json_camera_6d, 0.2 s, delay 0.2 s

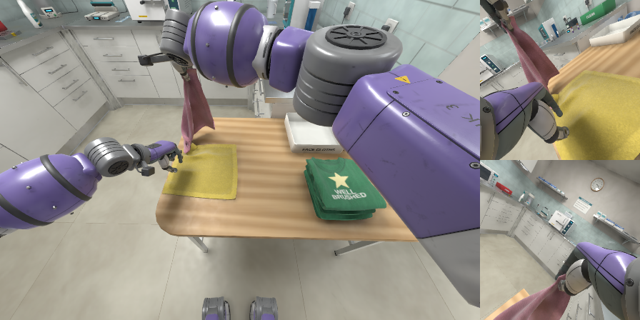R -180 -269 519, -12 29 95, -29 -92 25, 0, tips 6 43 122, 17 54 125, 7 45 62, -10 43 56. L -223 17 570, 13 54 83, -30 82 -49, 12, tips 15 -27 124, 15 -66 125, 6 -44 74, -10 -40 66. Base. Head 0 52. Camera 1310, 0 -62 -78
{"right": {"position": [-0.180, -0.269, 0.519], "rotation": [-0.950, 0.246, -0.192, -0.290, -0.924, 0.251], "gripper": 0.000, "thumb": [0.006, 0.043, 0.122], "index": [0.017, 0.054, 0.125], "middle": [0.007, 0.045, 0.062], "ring": [-0.010, 0.043, 0.056]}, "left": {"position": [-0.223, 0.017, 0.570], "rotation": [0.944, 0.188, -0.270, -0.303, 0.818, -0.489], "gripper": 0.012, "thumb": [0.015, -0.027, 0.124], "index": [0.015, -0.066, 0.125], "middle": [0.006, -0.044, 0.074], "ring": [-0.010, -0.040, 0.066]}, "base": [0.000, 0.000, 0.000], "head": [-0.002, 0.902]}

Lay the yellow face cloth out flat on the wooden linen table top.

{"right": {"position": [-0.181, -0.268, 0.519], "rotation": [-0.950, 0.247, -0.193, -0.291, -0.923, 0.252], "gripper": 0.000, "thumb": [0.017, 0.058, 0.117], "index": [0.019, 0.040, 0.119], "middle": [0.007, 0.045, 0.063], "ring": [-0.010, 0.043, 0.056]}, "left": {"position": [-0.238, 0.021, 0.565], "rotation": [0.900, 0.211, -0.382, -0.389, 0.784, -0.484], "gripper": 0.015, "thumb": [0.015, -0.026, 0.124], "index": [0.015, -0.068, 0.125], "middle": [0.006, -0.043, 0.074], "ring": [-0.010, -0.040, 0.066]}, "base": [0.000, 0.000, 0.000], "head": [-0.001, 0.902]}
